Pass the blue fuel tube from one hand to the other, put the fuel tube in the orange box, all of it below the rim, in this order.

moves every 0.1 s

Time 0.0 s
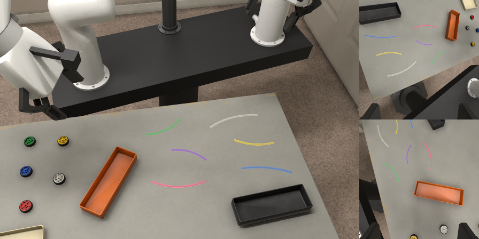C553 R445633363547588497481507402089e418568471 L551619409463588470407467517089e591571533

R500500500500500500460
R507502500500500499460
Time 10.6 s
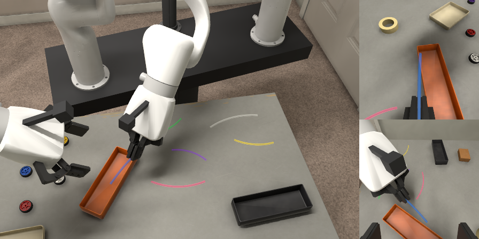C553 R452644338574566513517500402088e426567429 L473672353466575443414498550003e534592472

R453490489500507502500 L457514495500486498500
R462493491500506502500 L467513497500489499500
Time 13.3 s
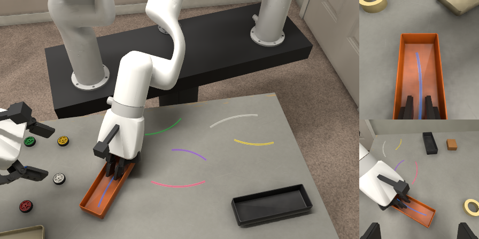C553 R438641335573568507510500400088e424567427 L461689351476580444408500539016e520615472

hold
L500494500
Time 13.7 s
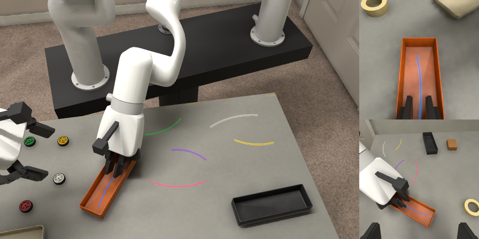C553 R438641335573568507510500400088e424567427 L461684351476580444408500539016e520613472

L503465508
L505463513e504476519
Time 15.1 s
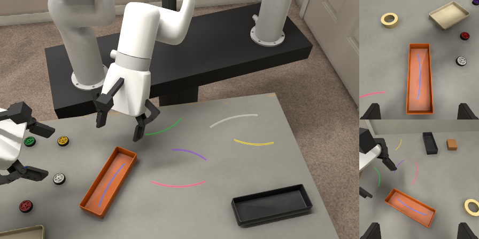C553 R438641335573568507510500400088e424567427 L466663362477580445408500539089e525595486

hold
hold
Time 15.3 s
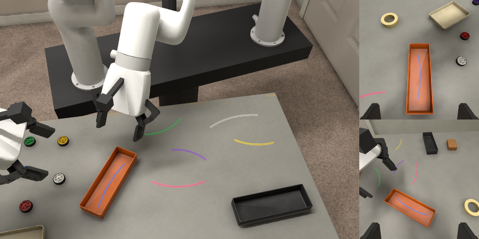C553 R438641335573568507510500400088e424567427 L466663362477580445408500539089e525595486

hold
hold
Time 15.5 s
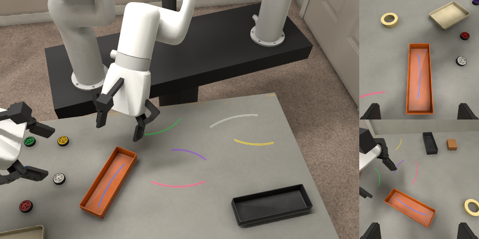C553 R438641335573568507510500400088e424567427 L466663362477580445408500539089e525595486

done
